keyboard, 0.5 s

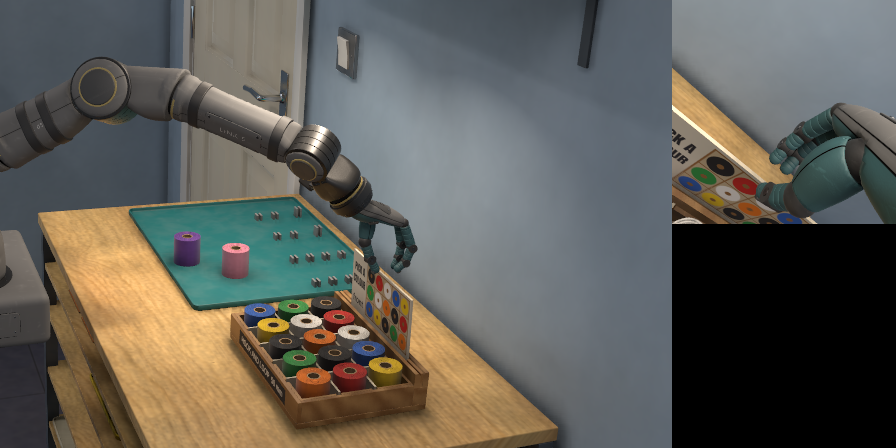R 117 634 1537, 11 99 -2, 95 -10 29, 19, tips 13 24 104, 17 55 105, 3 55 105. Base. Camera 803, 2 35 94, 100 -7 0

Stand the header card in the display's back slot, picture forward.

> a76 r27 s42 z41 thumb 0 -16 0 index 0 16 0 middle 0 16 0
